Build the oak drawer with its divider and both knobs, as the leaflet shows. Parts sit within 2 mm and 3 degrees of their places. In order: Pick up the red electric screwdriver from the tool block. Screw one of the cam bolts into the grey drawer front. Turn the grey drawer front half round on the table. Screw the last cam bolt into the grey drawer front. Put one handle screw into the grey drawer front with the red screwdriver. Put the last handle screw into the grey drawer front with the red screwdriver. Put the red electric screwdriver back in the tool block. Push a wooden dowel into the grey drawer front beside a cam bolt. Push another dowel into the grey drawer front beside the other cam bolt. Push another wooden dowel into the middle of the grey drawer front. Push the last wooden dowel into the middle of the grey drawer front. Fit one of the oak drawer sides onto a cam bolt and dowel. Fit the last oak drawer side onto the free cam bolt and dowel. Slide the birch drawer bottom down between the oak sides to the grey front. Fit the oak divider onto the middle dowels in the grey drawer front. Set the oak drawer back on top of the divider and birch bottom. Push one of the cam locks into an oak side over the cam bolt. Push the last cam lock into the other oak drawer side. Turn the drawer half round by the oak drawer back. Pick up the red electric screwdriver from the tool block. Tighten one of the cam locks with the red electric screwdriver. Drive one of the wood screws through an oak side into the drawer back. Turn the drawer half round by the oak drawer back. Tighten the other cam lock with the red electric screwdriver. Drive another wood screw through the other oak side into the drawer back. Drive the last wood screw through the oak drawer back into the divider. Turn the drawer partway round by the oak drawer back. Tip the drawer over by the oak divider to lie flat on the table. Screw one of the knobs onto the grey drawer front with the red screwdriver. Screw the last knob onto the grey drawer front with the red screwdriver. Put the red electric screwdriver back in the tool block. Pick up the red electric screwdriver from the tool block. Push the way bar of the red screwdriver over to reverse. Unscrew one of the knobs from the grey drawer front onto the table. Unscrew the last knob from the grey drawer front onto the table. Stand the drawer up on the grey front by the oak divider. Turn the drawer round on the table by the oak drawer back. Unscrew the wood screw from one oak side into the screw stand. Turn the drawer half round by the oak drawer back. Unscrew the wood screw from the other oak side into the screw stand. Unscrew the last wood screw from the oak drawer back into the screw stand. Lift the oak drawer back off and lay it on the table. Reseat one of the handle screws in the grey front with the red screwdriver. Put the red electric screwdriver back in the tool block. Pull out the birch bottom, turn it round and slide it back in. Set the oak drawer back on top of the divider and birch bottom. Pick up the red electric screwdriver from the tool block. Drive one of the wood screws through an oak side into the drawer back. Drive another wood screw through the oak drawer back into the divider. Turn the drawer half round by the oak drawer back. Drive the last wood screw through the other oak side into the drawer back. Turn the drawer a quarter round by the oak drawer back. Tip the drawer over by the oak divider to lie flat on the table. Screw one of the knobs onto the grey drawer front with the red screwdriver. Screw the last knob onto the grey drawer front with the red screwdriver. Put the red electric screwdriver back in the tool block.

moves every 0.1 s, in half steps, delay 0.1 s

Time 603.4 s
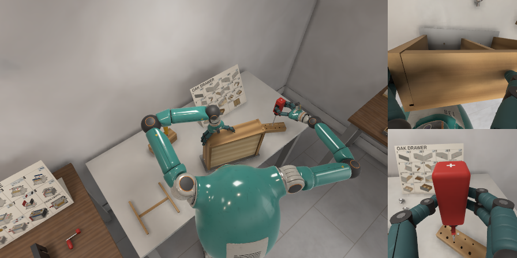C554 R625788504442528576579498561035t500474645i512526646m488525646e680771387 L528786446518598506594481529126t500592634i512409635m488409636e444730426

R491478522526504477500 Lt500498502
R488468534536506469500
R487462540544506463500
R483460539546506461500
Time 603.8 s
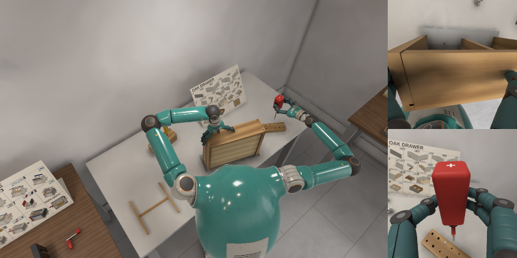C554 R624784507447523581579480558035t500474645i512526646m488525646e679768390 L528786446518598506594481529126t500592634i512409635m488409636e444730426

R476452531548504462500e487414540 Le504498501
R474442523548502460500e485436536
R471440518548502460500
R466440513548500462500
